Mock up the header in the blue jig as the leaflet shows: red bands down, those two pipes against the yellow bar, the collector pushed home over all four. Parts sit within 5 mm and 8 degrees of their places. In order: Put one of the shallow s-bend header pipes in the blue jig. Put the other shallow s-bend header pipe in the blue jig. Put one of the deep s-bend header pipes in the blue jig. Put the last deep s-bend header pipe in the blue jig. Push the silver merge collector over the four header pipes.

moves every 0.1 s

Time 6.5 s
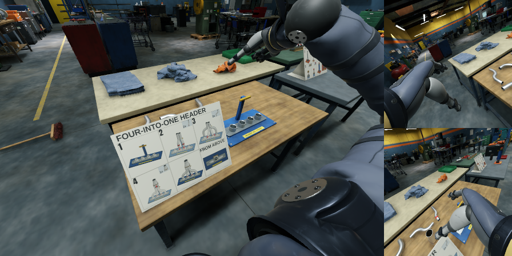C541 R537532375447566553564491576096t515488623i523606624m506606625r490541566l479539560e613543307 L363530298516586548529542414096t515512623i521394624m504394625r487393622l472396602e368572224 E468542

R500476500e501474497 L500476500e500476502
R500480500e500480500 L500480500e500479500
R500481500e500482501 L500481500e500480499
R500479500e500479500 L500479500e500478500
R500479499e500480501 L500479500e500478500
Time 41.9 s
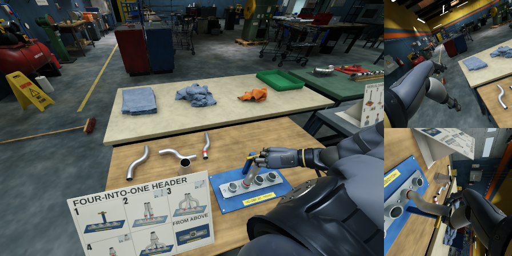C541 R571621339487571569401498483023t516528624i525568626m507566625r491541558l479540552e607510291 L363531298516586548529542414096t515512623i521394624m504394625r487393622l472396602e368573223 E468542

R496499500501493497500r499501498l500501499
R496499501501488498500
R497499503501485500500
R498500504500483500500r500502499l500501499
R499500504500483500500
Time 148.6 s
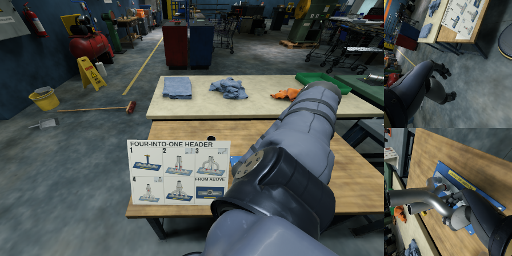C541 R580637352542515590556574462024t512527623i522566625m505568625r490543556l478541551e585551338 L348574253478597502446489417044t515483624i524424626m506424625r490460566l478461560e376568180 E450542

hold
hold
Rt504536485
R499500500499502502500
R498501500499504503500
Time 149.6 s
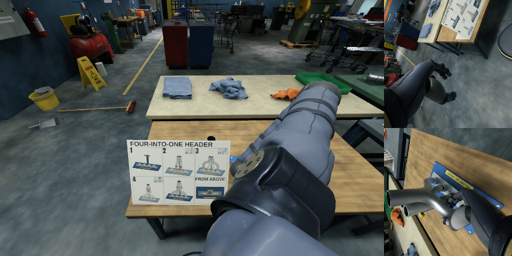C542 R580639352545517588552575459024t512527623i522566625m505568625r490543556l478541551e585551338 L348574253478597502446489417044t515483624i524424626m506424625r490460566l478461560e376568179 E450542

R500505499500499500500t505536485m500480491
R500505500500497500500
R501505500500495500500
R501505500500494500500
R501505500500495500500
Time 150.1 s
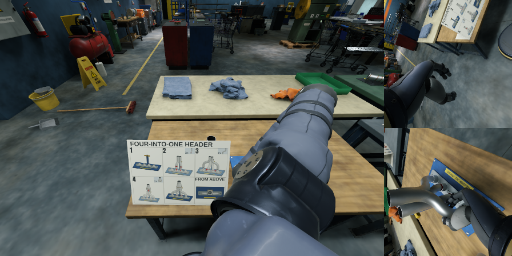C542 R580642352540517590554575462024t513527623i522566625m505567625r490543556l478541551e585553339 L348574253478597502446489417044t515483624i524424626m506424625r490460566l478461560e376568179 E450542

R500505501500495500500
R500505501500494500500
R500505500500494500500
R500505500500495500500
R501504500500495500500
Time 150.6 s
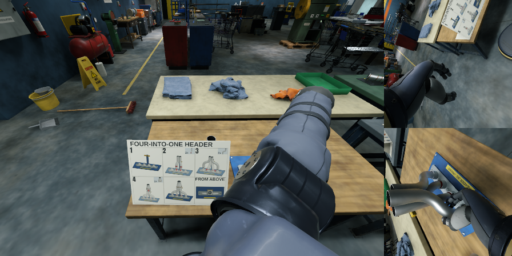C542 R580645353529517594558575469024t513527623i523565625m505567625r490543556l478541551e584555339 L348574253478597502446489417044t515483624i524424626m506424625r490460566l478461560e376568179 E450542

R501504501500495500500
R501505501500495500500
R500505500500496500500t506536484
R500503500
hold
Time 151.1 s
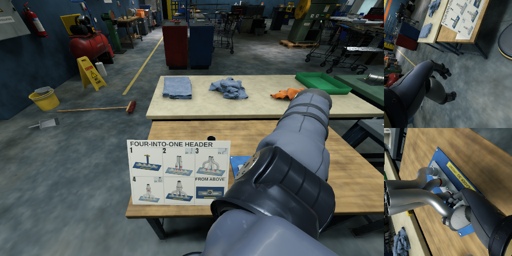C542 R580647353522517596560575473024t514527623i523565625m505567625r490543556l478541551e584557339 L348574253478597502446489417044t515483624i524424626m506424625r490460566l478461560e376568179 E450542

hold
Rt504529490i499484495m500485494
R500499500t501510498i500495499m500495499
Rt500499500i500501500m500501500
Rt500498500i499502500m500502500
Rt500497500i499503500m500503500
R499499498t500496500i500503500m500503500
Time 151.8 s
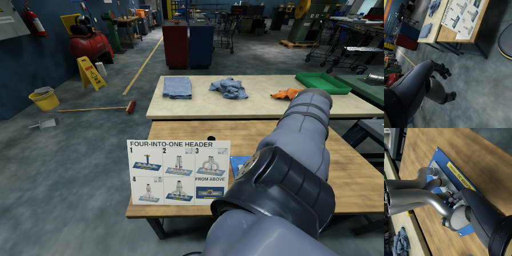C542 R580647353522517596560575473030t513524624i522568625m505570625r490543556l478541551e584556339 L348574253478597502446489417044t515483624i524424626m506424625r490460566l478461560e376568179 E450542

R497498488t501492500i501509500m500508500r500498503l500500503
R495497477t501494500i501507500m501507500r500499503l500499503
R494496473i501504500m501504500r500498507l501498506
R495496475m501499500r500500504
R497497484t501500501r500500504l500500503
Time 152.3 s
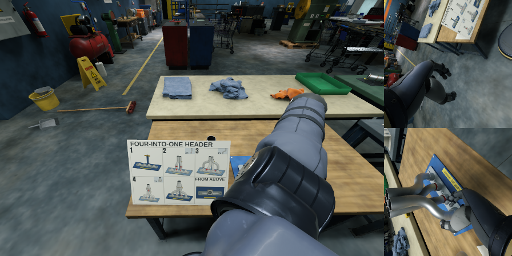C541 R577646343522517596560575473045t514517624i524576626m506577625r490541562l479539557e583561340 L348574253478597502446489417044t515483624i524424626m506424625r490460566l478461560e376568180 E450542

Rr500500502l500500502
Rr500500502l500500502
hold
Rr500499501
Rr500499501
hold
R499501500
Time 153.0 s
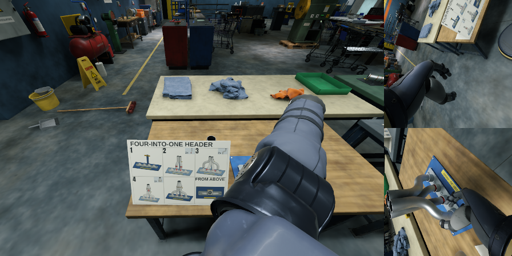C541 R577645341522517596560575473044t515517625i524576626m506576625r490540566l478539559e583562340 L348574253478597502446489417044t515483624i524424626m506424625r490460566l478461560e376568179 E450542

hold
hold
hold
B500500497
B500500487
B500500473
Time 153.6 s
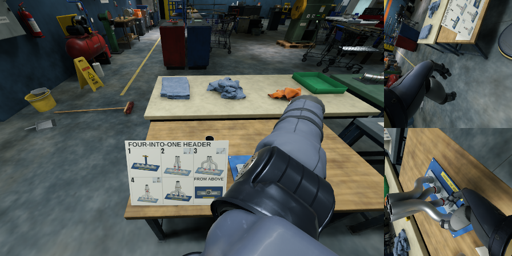C541 R577645341522517596560575473044t515517625i524576626m506576625r490540566l478539559e582562341 L348574253478597502446490416044t515483624i524424626m506424625r490460566l478461560e377568178 E450542

R502500500 L501500502 B500500459
B500500448
B500500439
L501499501 B500500432
B500500428
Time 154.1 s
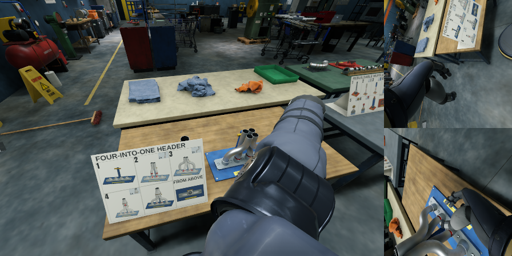C541 R577645341522517596560575473044t515517625i524576626m506576625r490540566l478539559e580562342 L348574254478597502446490417044t515483624i524424626m506424625r490460566l478461560e377568176 E450542

B500500427
R501500500 L500500500 B500500429
B500500434
B500500441
B500500450
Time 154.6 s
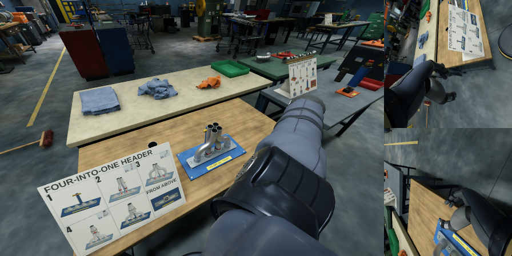C542 R577645341522517596560575473044t515517625i524576626m506576625r490540566l478539559e581562341 L348574254478597502446489417044t515483624i524424626m506424625r490460566l478461560e377568177 E450542

R499500500 B500500462
L500500498 B500500475
B500500488
R498500500 L499500497
L499500498
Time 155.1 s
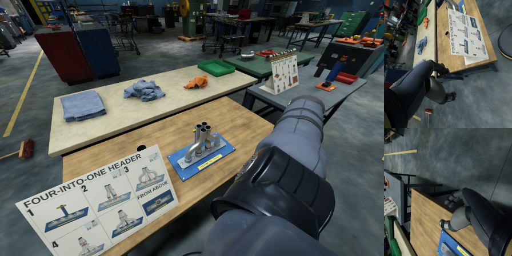C541 R577646341522517596560575473044t515517625i524576626m506576625r490540566l478539559e583562340 L348574253478597502446489417044t515483624i524424626m506424625r490460566l478461560e376568180 E450542

hold
hold
R486501504498502504500
R470501509496505508500
R459500512494507511500
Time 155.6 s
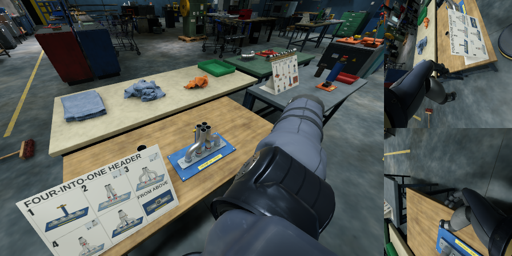C541 R568646344525523594552579467044t515517625i524576626m506576625r490540566l478539559e582562340 L348574253478597502446489417044t515483624i524424626m506424625r490460566l478461560e376568179 E450542

R453500513493507513500
R451498512492507514500
R451496512492507515500
R451494511492506515500
R452493511492505515500
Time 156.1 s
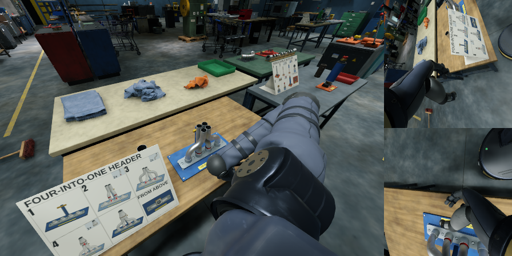C541 R541645350528544585524583450044t515517625i524576626m506576625r490540566l478539559e580561342 L348574253478597502446489417044t515483624i524424626m506424625r490460566l478461560e376568179 E450542

R455492512492506515500
R456492512492506515500
R456492512491505515500
R456492512491505515500
R457492513491506515500
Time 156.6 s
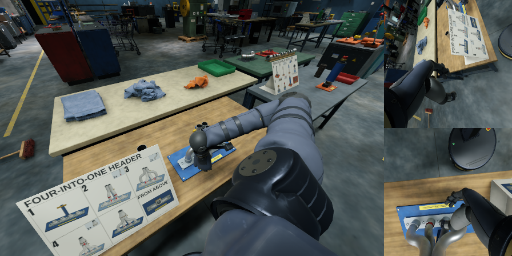C541 R519642356523562575497577437044t515517625i524576626m506576625r490540566l478539559e577562345 L348574253478597502446489417044t515483624i524424626m506424625r490460566l478461560e376568179 E450542

R458492513491506515500
R459492513491506514500
R459492513491506514500
R458492513491506514500
R458492513491506515500e485506507
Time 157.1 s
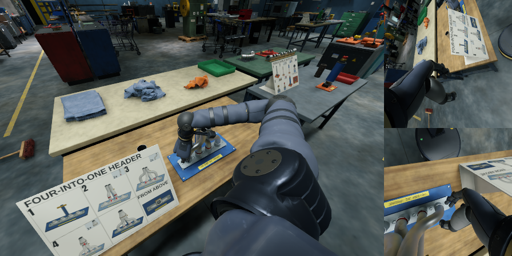C541 R493638364510580559467558426044t515517625i524576626m506576625r490540566l478539559e570567348 L348574253478597502446489417044t515483624i524424626m506424625r490460566l478461560e376568179 E450542

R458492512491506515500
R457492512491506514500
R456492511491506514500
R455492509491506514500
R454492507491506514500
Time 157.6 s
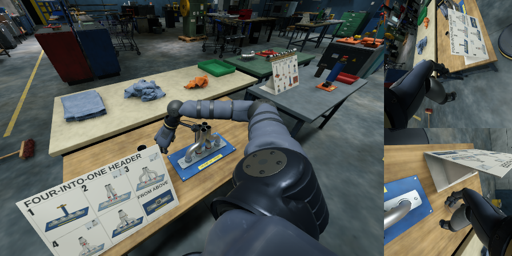C542 R470634369495589545447536423044t515517625i524576626m506576625r490540566l478539559e559573352 L348574253478597502446489417044t515483624i524424626m506424625r490459566l478461560e376568179 E450542

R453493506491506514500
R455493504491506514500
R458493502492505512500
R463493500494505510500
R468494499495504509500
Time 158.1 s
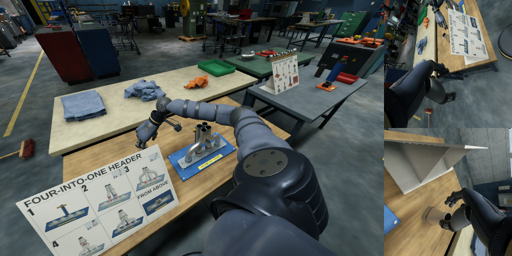C542 R444630370476592531433508426044t515517625i524576626m506576625r490540566l478539559e546580353 L348574253478597502446489417044t515483624i524424626m506424625r490460566l478461560e376568179 E450542

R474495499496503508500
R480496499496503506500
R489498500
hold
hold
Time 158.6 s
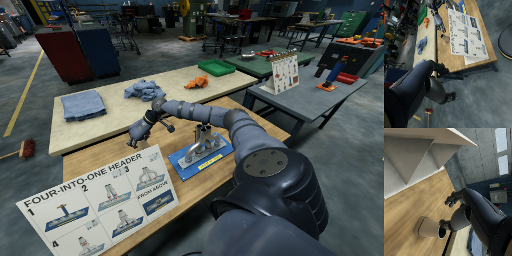C542 R436628370471592528430500428044t515517625i524576626m506576625r490540566l478539559e540583353 L348574253478597502446489417044t515483624i524424626m506424625r490460566l478461560e376568179 E450542

hold
hold
hold
R501500500
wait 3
R496500513500499501500t500493500i500508500m500508500e492498502
R491500526500498501500t500489500i500511500m500511500
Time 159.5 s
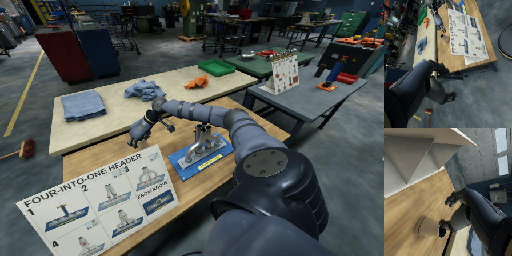C541 R436628373471591528431500428046t515516625i524578626m506578625r490540566l478539559e539583354 L348573253478597502446489417044t515483624i524424626m506424625r490460566l478461560e376568180 E450542

R488499530500497500500
R489500529500497500500
R491499525501498500500
R494499519501498500500
R497499511
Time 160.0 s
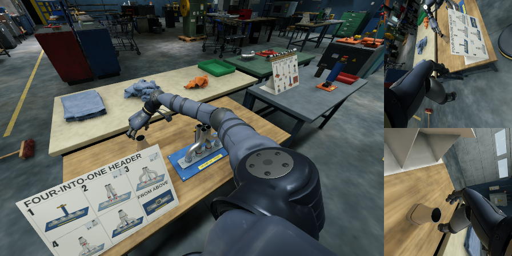C542 R431628387469591526434500425065t515506625i524587626m506587625r490540566l478539559e526583354 L348574253478597502446489417044t515483624i524424626m506424625r490460566l478461560e376568179 E450542

hold
hold
hold
R497514502
R495526504
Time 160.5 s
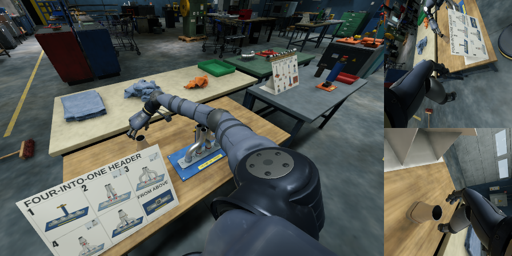C541 R430632388469591527435500424065t515506625i524587626m506587625r490540566l478539559e524583354 L348573253478597502446489417044t515483624i524424626m506424625r490460566l478461560e376568180 E450542

R495530504500501499500
R497526503
R499522502
R499515501
R499508501
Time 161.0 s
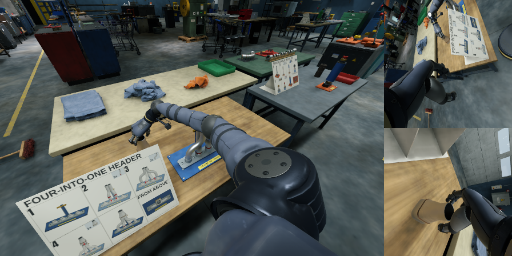C541 R429644390470591527434500425065t515506625i524587626m506587625r490540566l478539559e519588351 L348573253478597502446489417044t515483624i524424626m506424625r490460566l478461560e376568180 E450542

hold
hold
hold
Rt500504500i500496500m500495500
hold
Ri500496500m500495500
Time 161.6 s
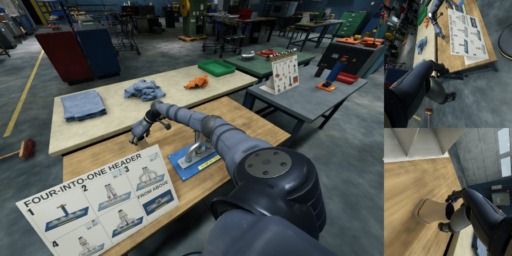C541 R429644390470591527434500425058t515509625i524583626m506582625r490540566l478539559e519589351 L348573253478597502446489417044t515483624i524424626m506424625r490460566l478461560e376568180 E450542

Rt500503500i500495500m500495500
Rt500503500i500495500m500495500
Rt500503500i500495500m500495500
Rt500504500i500499500m500499500
Rt500504500i500501500
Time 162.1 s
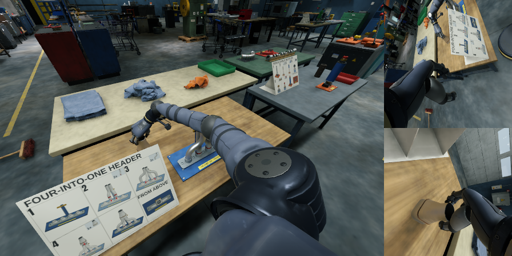C541 R429644390470591527434500425049t515514625i524579626m506578626r490540566l478539559e519589351 L348574253478597502446489417044t515483624i524424626m506424625r490460566l478461560e376568180 E450542

R501500500t500504500
Rt500505500
hold
Rt500506499i500496500m500496499
Rt501522495i499488498m500488497r500500498l501500498
Rt503537488i498481496m500481494r500500497
Rt504541485i498479495m500479493l501500497
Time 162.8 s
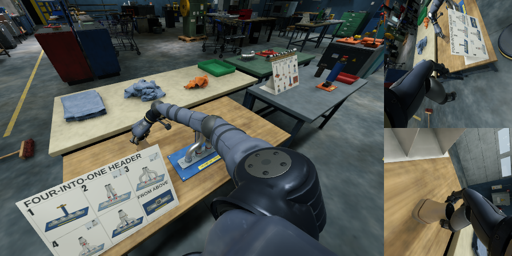C542 R429644390470591527434500425043t515519624i524578625m506577625r490540563l479539557e519589351 L348573253478597502446489417044t515483624i524424626m506424625r490460566l478461560e376568179 E450542

Rt504542484i498478495m499478492r500500497
Rr500500497l500500498
Rl500500498
Rr500500497l500500498
hold
R499499500r500501497l500501498
hold
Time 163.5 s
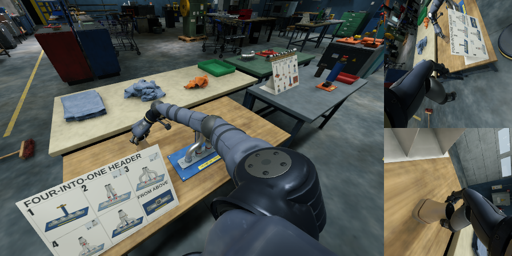C542 R429644390470591527434500425042t515520624i524578625m505577625r490541558l479540553e519589351 L348573253478597502446489417044t515483624i524424626m506424625r490460566l478461560e376568179 E450542

hold
Rr499501499l500501498
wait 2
R500484500r500501499
R501468500e508485507
R505457500e514481509
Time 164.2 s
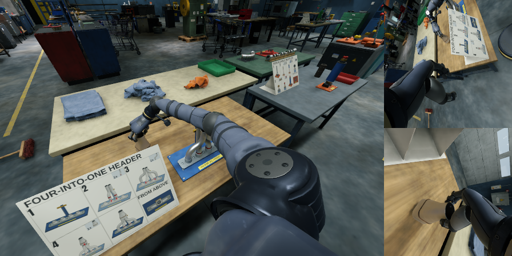C542 R429636390470591527434500425042t515520624i524578625m505577625r490542556l478541551e520586352 L348574253478597502446489417044t515483624i524424626m506424625r490460566l478461560e376568179 E450542

R512453499e518482509
R523456500498501501500e527485508
R534463501497502501500e535486506
R540468501497502501500e540487503
R542469500497502501500e541486501
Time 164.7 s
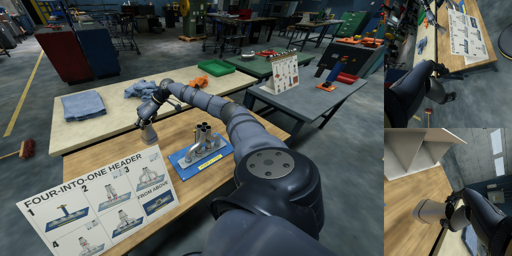C542 R445615390469592525432497427042t515520624i524578625m505577625r490542556l478541551e537578355 L348574253478597502446489417044t515483624i524424626m506424625r490460566l478461560e376568179 E450542

R541470498497502501500
R540470497498503501500
R541469497499503500500
R541469497499503500500
R541469496499504501500
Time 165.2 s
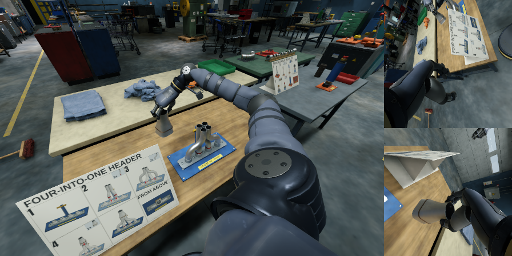C542 R467599388469592525428494431042t515520624i524578625m505577625r490542556l478541551e559568353 L348574253478598502446489417044t515483624i524424626m506424625r490460566l478461560e376568179 E450542

R541469496499504501500
R542470495500504501500
R542471495501504501500
R543474495501505500500
R544478495501505499500
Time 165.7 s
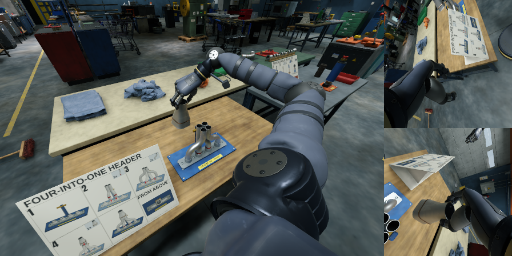C542 R491583386471591529422494438042t515520624i524578625m505577625r490542556l478541551e580553342 L348574253478597502446489417044t515483624i524424626m506424625r490460566l478461560e376568179 E450542

R543486497501505499500
R541494499501505499500
R537502500501504498500
R531506501501504497500
R525507502501503497500
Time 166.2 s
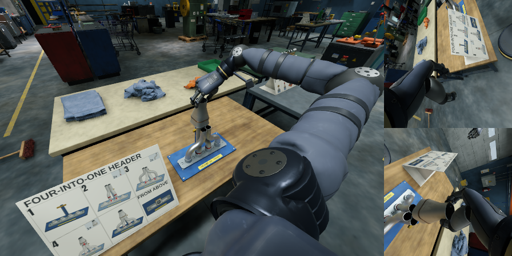C542 R511583386476591533417499445042t515520624i524578625m505577625r490542556l478541551e593539329 L348573253478597502446489417044t515483624i524424626m506424625r490459566l478461560e376568179 E450542

R519506502501502498500
R512503500
hold
R500499499
hold
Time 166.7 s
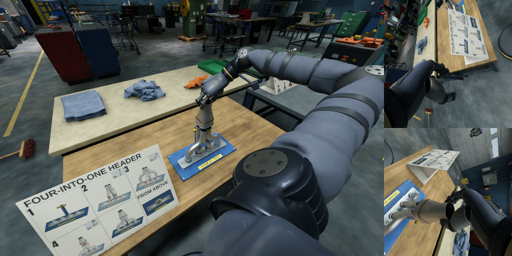C542 R515585386478591534416500446042t515520624i524578625m505577625r490542556l478541551e594537325 L348573253478597502446489417044t515483624i524424626m506424625r490460566l478461560e376568179 E450542

R499499500
hold
R500500500
R500502499
R500504499499501499500
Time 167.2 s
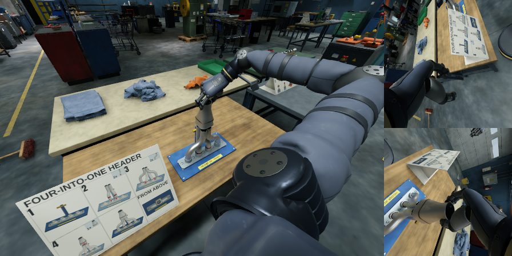C542 R515586386478592534416500446042t515520624i524578625m505577625r490542556l478541551e594537326 L348573253478597502446489417044t515483624i524424626m506424625r490460566l478461560e376568179 E450542

R500504500
R500505500
R500505500
R500504499
R500504499
